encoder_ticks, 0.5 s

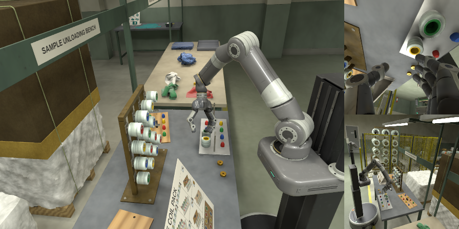R joints 49 37 -16 100 4 83 71, 360 -365 139, 9 45 -89, -99 -9 -15, 67, tips 0 -45 175, 30 43 178, 0 45 178, -30 43 178. Torso joints 761. Base. Camera 591 766 902, -5 -87 -50, -99 9 -5
2603,2465,1871,3184,2091,2991,2850,67,0,-45,175,30,43,178,0,45,178,-30,43,178,761,0,0,2048

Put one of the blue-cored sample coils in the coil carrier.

2606,2263,2010,3323,2269,2768,2600,67,0,-46,175,30,43,178,0,45,178,-30,44,178,761,0,0,2048
